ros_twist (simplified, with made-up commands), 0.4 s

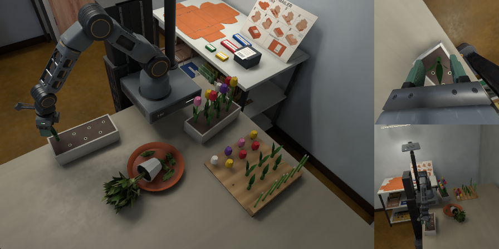R 4 -497 156, -12 -23 -97, -87 49 -1, 55. Base. Camera 895 -476 1058, -49 41 -77, 59 81 5

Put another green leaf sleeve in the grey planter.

twist: {linear: {x: 0.007, y: 0.004, z: 0.066}, angular: {x: 0.00, y: 0.00, z: 0.00}}
gripper: {position: 0.058}
cmd_vel: {linear: {x: 0.000, y: 0.000}, angular: {z: 0.000}}
